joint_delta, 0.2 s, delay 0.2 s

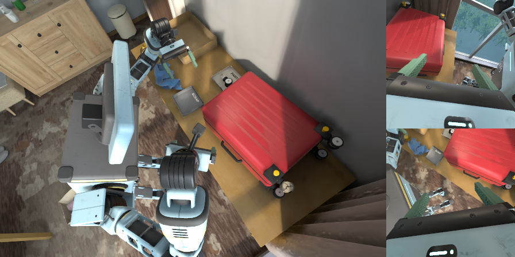R joints 129 34 -43 97 -63 106 11, 420 -125 482, 6 57 -82, 94 -31 -14, 110. L joints 69 62 7 121 -61 87 -8, 400 279 384, 31 -81 -50, -91 -41 9, 110. Torso joints 399. Base. Camera 498 -356 1068, -11 45 -89, 98 -10 -17

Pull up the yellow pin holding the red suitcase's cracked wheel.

R499500500500500500500500 L643451314472436529610500
